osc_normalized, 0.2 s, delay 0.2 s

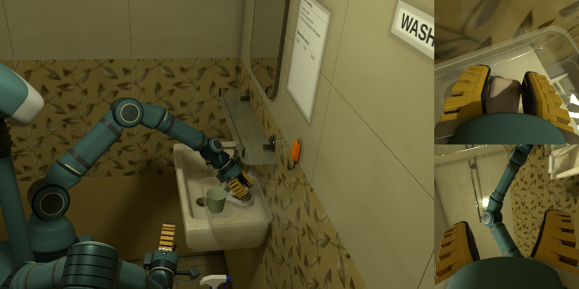R 425 -41 181, 25 95 21, 6 20 -98, 75. L 725 285 77, 63 -41 -66, -53 -85 2, 40. Camera 352 -1000 1092, 17 83 -53, 99 -16 5

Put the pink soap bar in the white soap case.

[0.000, 0.000, 0.000, 0.000, 0.000, 0.000, -0.71, 0.006, 0.019, -0.082, 0.004, -0.012, -0.011, 0.44]
